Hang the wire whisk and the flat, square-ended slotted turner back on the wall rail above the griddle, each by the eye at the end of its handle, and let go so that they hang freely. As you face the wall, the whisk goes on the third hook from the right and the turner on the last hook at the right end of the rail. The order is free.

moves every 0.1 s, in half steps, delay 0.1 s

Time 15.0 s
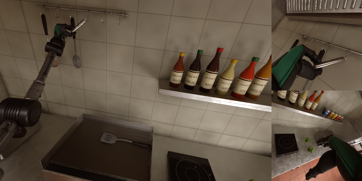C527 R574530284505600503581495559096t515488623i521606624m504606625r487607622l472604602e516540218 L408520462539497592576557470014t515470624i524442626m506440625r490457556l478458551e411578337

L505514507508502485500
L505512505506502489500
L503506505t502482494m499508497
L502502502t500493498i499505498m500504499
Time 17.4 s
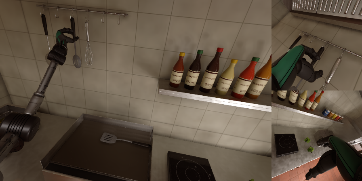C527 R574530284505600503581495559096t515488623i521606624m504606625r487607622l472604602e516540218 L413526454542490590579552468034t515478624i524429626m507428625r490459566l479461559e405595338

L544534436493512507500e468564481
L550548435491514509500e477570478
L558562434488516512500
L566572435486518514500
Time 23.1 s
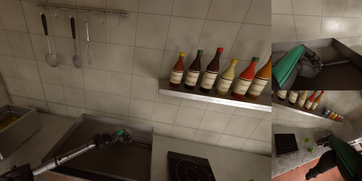C527 R574530284505600503581495559096t515488623i521606624m504606625r487607622l472604602e516540218 L508671397570571507485524404000t515462624i524448625m507446625r490460562l479460556e404642317

hold
Lr500499497l500499498
hold
L500496500
L496484499r500499498l500499498
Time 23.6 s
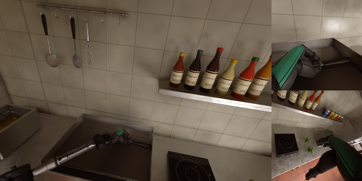C527 R574530284505600503581495559096t515488623i521606624m504606625r487607622l472604602e516540218 L508671397570571507485524404000t515462624i524448625m507446625r490459558l479460553e404642317

L492462501e482484511
L482426501502496498500e474480510
L471392502504490499500r499499499e471482506
L465376503505484497500e475482506
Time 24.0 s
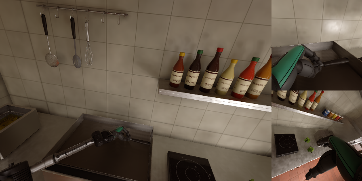C527 R574530284505600503581495559096t515488623i521606624m504606625r487607622l472604602e516540218 L506662398570571508487525404000t515462624i524449625m507446625r490458556l478459551e401640318

L465374503507482495500
L467376505507482495500
L467378507507482497500
L464376509507480497500e497474520
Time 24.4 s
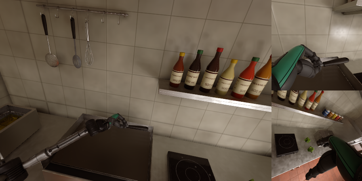C527 R574530284505600503581495559096t515488623i521606624m504606625r487607622l472604602e516540218 L498636399570568520500529404000t515462624i524449625m507446625r490458556l478458551e396637319

L462376509507478495500e501472522
L460376510509478493500e506470525
L460380510509478495500e510466528
L460378512509478495500e512458530
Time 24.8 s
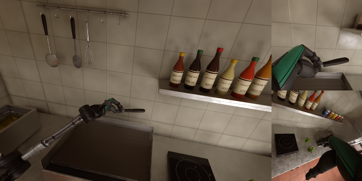C527 R574530284505600503581495559096t515488623i521606624m504606625r487607622l472604602e516540218 L490610402569564535516534407000t515462624i524449625m507446625r490458556l478458551e397631324

L462380513509476495500e516454531
L461382514509476495500e518448531
L459382516509476493500e518444531
L459382518509478493500
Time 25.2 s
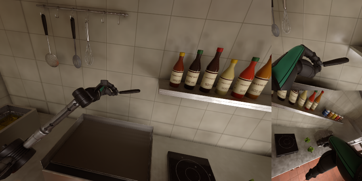C527 R574530284505600503581495559096t515488623i521606624m504606625r487607622l472604602e516540218 L481584405563559550533539414000t515462624i524449625m507446625r490458556l478458551e400621330

L459382518509478495500
L459382520507476495500
L456382522509476493500
L458382524509478493500
